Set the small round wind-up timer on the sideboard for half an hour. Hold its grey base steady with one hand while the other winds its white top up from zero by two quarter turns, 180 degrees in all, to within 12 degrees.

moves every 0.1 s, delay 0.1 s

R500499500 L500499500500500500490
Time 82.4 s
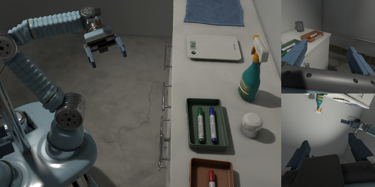C545 R421647364584507554448540575094e303653372 L478647441536507407407514466094e383652467

R502499501497500499500 L507500499501500501500
R504499502492500497500 L516503497502499502500
R508499504485500494500 L529506494503499503500
R511498505479499491500 L540507492504498504500
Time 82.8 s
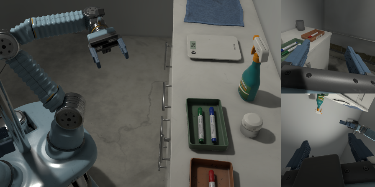C545 R422648365584509554449547572094e303653372 L482648440536509407407513465084e385650467

R513498506474498489500 L548509490506498505500
R515499505471498488500 L553510489507497505500
R516500506469498488500 L555511488507497505500
R516499507469497488500 L556511488506497505500
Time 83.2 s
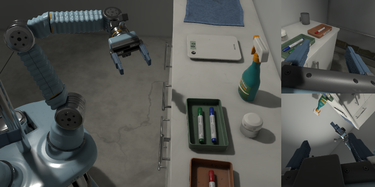C545 R427648367584515551457577547094e306652370 L502652436537520409407510464084e400642469

R515498507468496488500 L557511488506497505500e550486498
R515499506468495488500 L556510488506496505500
R515498506468495488500 L556510488507496506500
R515499507469494489500 L556510488507496506500
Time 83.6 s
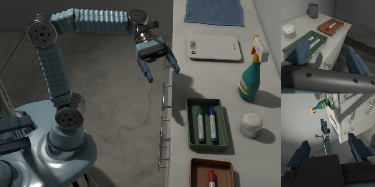C545 R434647369585524547471596504094e309649368 L525657430539531413408506461084e421637469

R514498507469494489500 L555510489506496505500
R514499506468493490500 L556510489506496505500
R515499506469492490500 L555509489506496505500
R515498506469491490500 L555509488506496504500
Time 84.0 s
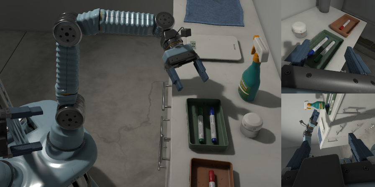C545 R440647372585531543487590459094e314647367 L548662425539543418409502458084e442636469

R514498506469491491500 L554509489506496504500
R513498507469491491500 L554509489507495504500
R512499506473491492500 L549508490505496504500
R510499505477492494500 L541505491503497502500
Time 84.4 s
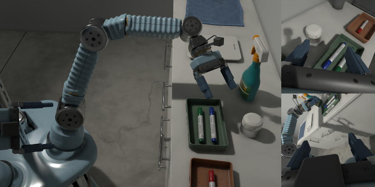C545 R446647374584539539506564424094e320644366 L570667420540553425412500453084e464642469

R508498504481494495500 L532503493
R505498503486495496500 L524501495
R502498502491497498500 L515500497
L506499498
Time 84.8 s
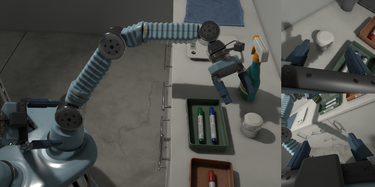C545 R450647376583543536516543411094e324643365 L583669418540555426412499452084e480649467

hold
hold
R499499500
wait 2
R498498500 L498497501
L498495501
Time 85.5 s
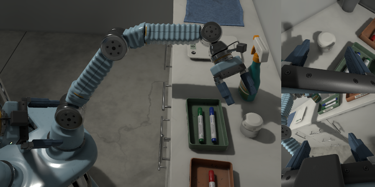C545 R450647376583543535516541410094e325642366 L584669417540554426412500452084e481650467

hold
R498498500 L498497500
hold
hold
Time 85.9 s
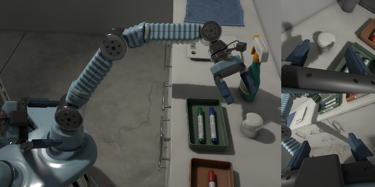C545 R450647376583543535516541410094e324642366 L584669417540554426412500452084e481650467

L501503497
L504509492
R499499500 L507516488
L509519486
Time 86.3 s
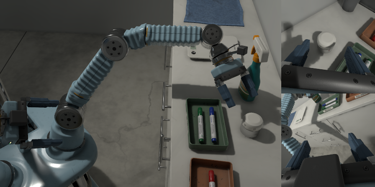C545 R450647376583543535516541410094e324642366 L585672415541554426412500452084e482651467

L509523484
L509524484501500500500
L508523486
L507521488
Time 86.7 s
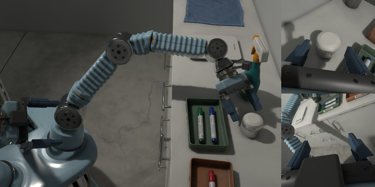C545 R450647376583543535516541410094e324642366 L590683408540555427412500452084e487654465

L504516491
L503511494500500500492
L501507497
L500505498
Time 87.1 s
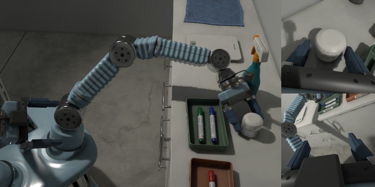C545 R450647376583543535516541410094e324642366 L592689405540555427412500452076e489655464

hold
hold
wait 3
L499499500
L499500500500500500472
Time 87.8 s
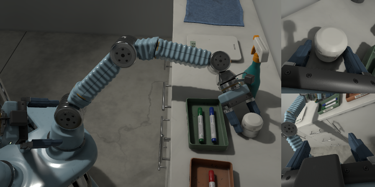C545 R450647376583543535516541410094e324642366 L592690405540555427412500452076e489656464

hold
hold
hold
R499499500499499499480 L499496501
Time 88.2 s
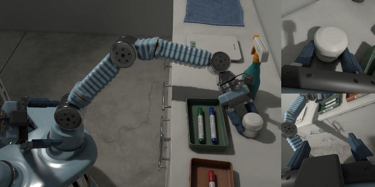C545 R450647376583543535516541410094e324642366 L592691405540555427412500452061e490656464

R502498502494497498500 L499490501
R506497504488495497500 L496481500
R511496506480492496500 L487473498
R515496507475489494500 L476470497500501498500
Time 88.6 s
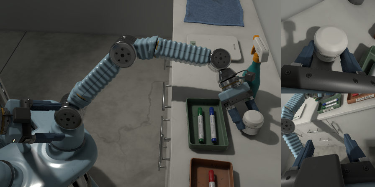C545 R453646377582546534524526406074e328641366 L590685405540555427412500452061e488654463

R517496509471487494500 L462473495502506494500
R519495509468485493500 L450478493505511490500
R519495509468484494500 L445485492506514488500
R520497509468484494500 L442489491507516486500
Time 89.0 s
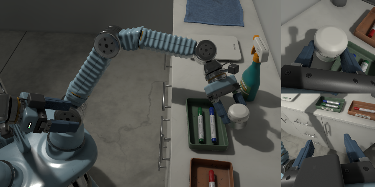C545 R460645380580552530542488410074e335639367 L575677403539555426409511461061e477647466

R520497509468483494500 L442493492507517485500
R520497509468482495500 L441494492507517485500
R520497508468482496500 L441495492506517485500
R520498508469482496500 L442496492506516485500e457490502
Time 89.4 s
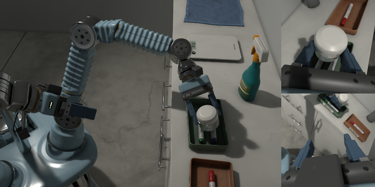C545 R470645384576560523561445443074e349636369 L549675399532554422408536487061e453638469

R520499509470480497500 L444497493506516486500
R520499508470479497500 L447498493505515486500
R521500508470479498500e530500511 L454498494504514488500
R521500508470479498500 L461498495503511490500
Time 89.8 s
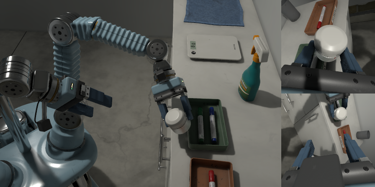C545 R477645387573566518568429484074e358635372 L530675397528554420415552506061e440636470

R521501509471478499500 L470499496502509492500
R520502507472478499500 L479499497501506494500
R520503506472477500500 L488498498
R520504506472477500500
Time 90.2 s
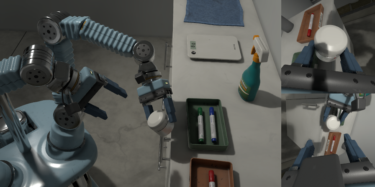C545 R488646390568572511563434542074e375637377 L519675395524553419422560516061e430637473

R520505506473476501500 L499498500500501500500
R519506506474476502500
R517506505477478502500
R514506503480482501500
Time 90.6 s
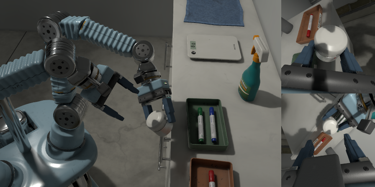C545 R495649392563577506546456577074e386640379 L519675395524553419422560517061e431637473

R512505502486487501500
R510505503491491501500
R506503502
hold
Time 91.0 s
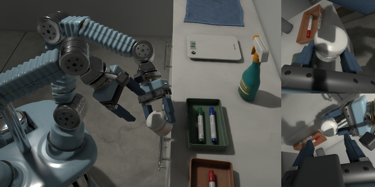C545 R500652393561579503532472591074e395643382 L519675395524553419422560517061e431637473

hold
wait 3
R498497500
hold
hold
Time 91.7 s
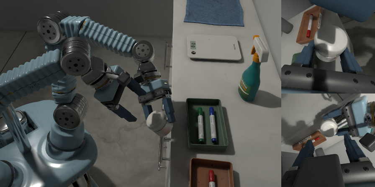C545 R501652393561579503532472591074e395644382 L519675395524553419422560517061e431637473

hold
R504505501
R509511501
R515518501
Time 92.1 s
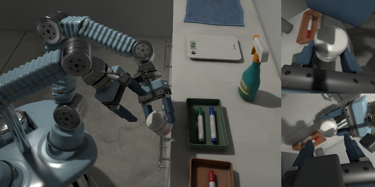C545 R502653394561579503532472591074e395644382 L519675395524553419422560517061e431637473

R517521501
R517522502499500499500
R515520502
R512516501
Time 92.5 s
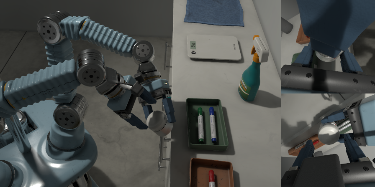C545 R509662394561579502532473591074e399646382 L519675395524553419422560517061e431637473

R510512500500500500497
R506507501
R503504501
hold
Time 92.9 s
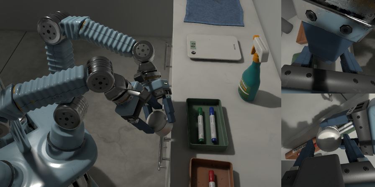C545 R513667394561579502532473591071e402648382 L519675395524553419422560517061e431637473

hold
R499498500
R499498500500500500477
hold
hold
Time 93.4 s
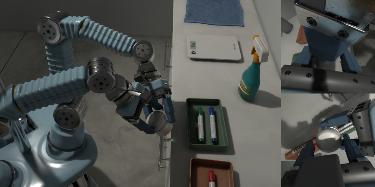C545 R513668394561579502532473591070e403648382 L519675395524553419422560517061e431637473

hold
hold
hold
R498499500507509500500
R498499500516520500500
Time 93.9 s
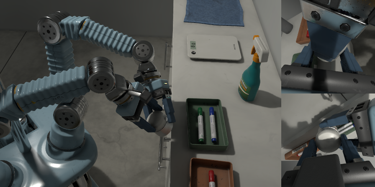C545 R514668394561579502533472590061e403648382 L519675395524553419422560517061e431637473

R498498500525532501500
R499498500531540501500
R499498500534544502500e500500510
R499499499534544502500
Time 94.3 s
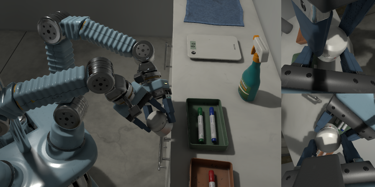C545 R514668394562579503571443541061e402648385 L519675395523553419422560517061e431636473

R498498500534544502500
R498499499534544502500
R498499500534545502500
R499499500534544502500
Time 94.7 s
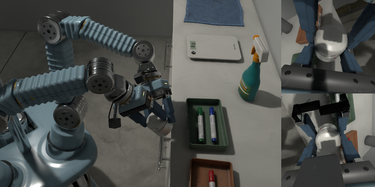C545 R513668394562579503576441474061e401647387 L519675395523554419422560517061e431636473

R499498500535545502500
R499498499535544502500
R499498500535545502500
R498499500534544502500e501502511
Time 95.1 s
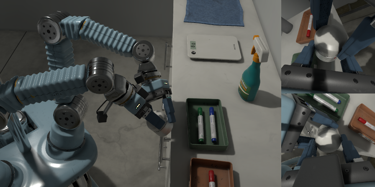C545 R514668394562579503539473412061e401647390 L519675395524554419422560517061e431636472

R498499500534544502500
R499499500533543501500
R499498500526534501500
R499498500517523501500
